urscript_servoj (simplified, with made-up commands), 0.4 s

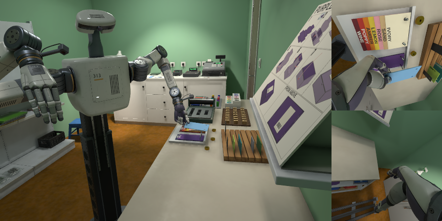R joints 73 72 -36 124 -101 99 -136, 456 -326 383, 0 0 -100, 100 0 0, 96, tips 15 -12 123, 21 106 124, 4 106 125, -13 107 122, -28 104 102. L joints 66 126 -123 134 118 -6 116, 264 411 100, 90 -39 -20, 19 -8 98, 0, tips 15 -40 124, 24 -53 125, 6 -53 125, -10 -43 56, -22 -42 51. Torso joints 773. Base. Camera 1125 -457 559, -74 60 -29, 64 76 -5
right: servoj([1.2760, 1.2619, -0.6363, 2.1620, -1.7683, 1.7217, -2.3807])
right: rq_move(0)
right: set_thumb([0.015, -0.012, 0.123])
right: set_index([0.021, 0.106, 0.124])
right: set_middle([0.004, 0.106, 0.125])
right: set_ring([-0.013, 0.107, 0.122])
right: set_little([-0.028, 0.104, 0.102])
left: servoj([1.1530, 2.2077, -2.1413, 2.3347, 2.0599, -0.0976, 2.0198])
left: rq_move(255)
left: set_thumb([0.015, -0.040, 0.124])
left: set_index([0.024, -0.053, 0.125])
left: set_middle([0.006, -0.053, 0.125])
left: set_ring([-0.010, -0.043, 0.056])
left: set_little([-0.022, -0.042, 0.051])
set_torso([0.773])
set_base([0.000, 0.000, 0.0000])

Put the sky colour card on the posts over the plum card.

right: servoj([1.2792, 1.2591, -0.6363, 2.1621, -1.7689, 1.7259, -2.3798])
left: servoj([1.3081, 2.2768, -2.3329, 2.3207, 2.0938, -0.1511, 1.9714])
left: set_thumb([0.017, -0.059, 0.116])
left: set_index([0.021, -0.043, 0.121])
left: set_middle([0.006, -0.045, 0.121])
left: set_little([-0.021, -0.042, 0.051])
set_base([0.000, 0.000, -0.0002])
